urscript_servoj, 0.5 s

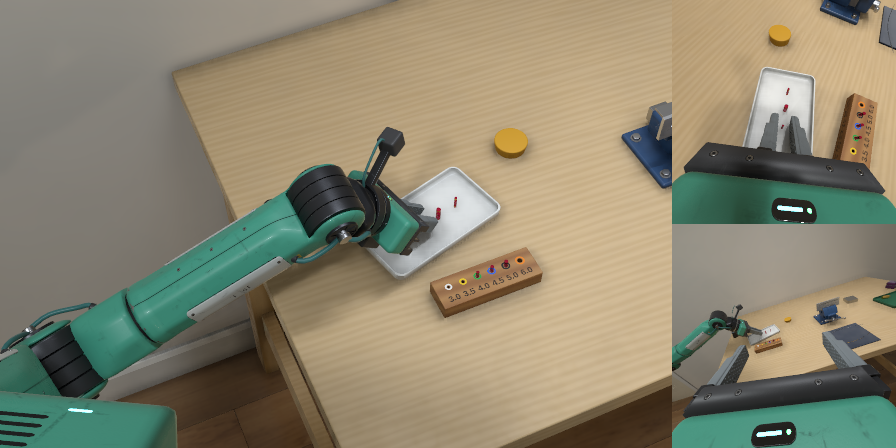R joints 15 47 2 118 -91 51 -24, 596 -286 246, 66 73 -20, 73 -68 -7, 110. L joints 36 20 -34 92 -155 68 16, 743 138 30, 66 -23 -71, -33 -95 0, 17. Torso joints 645. Camera 52 -239 1062, 48 36 -80, 55 -84 -5
servoj([0.2542, 0.8158, 0.0328, 2.0549, -1.5800, 0.8898, -0.4128]) # right
rq_move(0) # right
servoj([0.6353, 0.3520, -0.5902, 1.6094, -2.7098, 1.1941, 0.2796]) # left
rq_move(216) # left
set_torso([0.645])

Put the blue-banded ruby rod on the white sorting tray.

servoj([0.2537, 0.8158, 0.0333, 2.0546, -1.5793, 0.8898, -0.4137]) # right
servoj([0.6659, 0.3486, -0.5906, 1.6375, -2.6860, 1.2443, 0.2804]) # left
rq_move(204) # left
